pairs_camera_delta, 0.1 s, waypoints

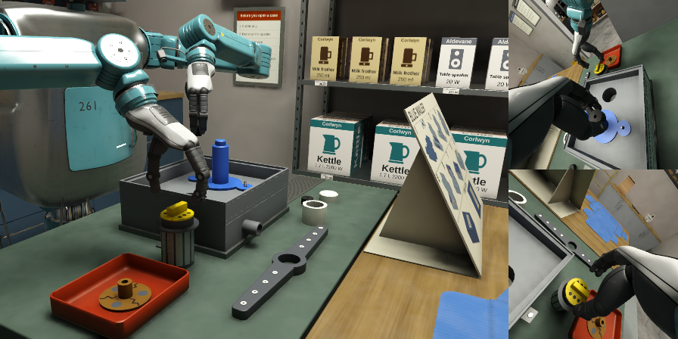R -126 32 691, -3 96 27, 89 15 -44, 68, tips 15 5 124, 23 88 126, 6 88 125. L -123 -93 929, -2 96 27, -23 -27 94, 20, tips 15 -29 124, 24 -63 125, 6 -65 125. Base. Camera 348, 3 -96 -26

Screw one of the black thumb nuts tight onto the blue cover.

R: position x=+0 y=+0 z=+0 rotation rx=+0.0 ry=-0.8 rz=-0.2 thumb thumb_x=+0 thumb_y=+0 thumb_z=+0 index index_x=+0 index_y=+0 index_z=+0 middle middle_x=+0 middle_y=+0 middle_z=+0 | L: position x=-3 y=+21 z=+5 rotation rx=-0.1 ry=-0.9 rz=-0.1 grip=-15 thumb thumb_x=+1 thumb_y=-12 thumb_z=-3 index index_x=-1 index_y=+6 index_z=-2 middle middle_x=+0 middle_y=+5 middle_z=-2 | base forward=+0 left=+0 turn_left=+0.0
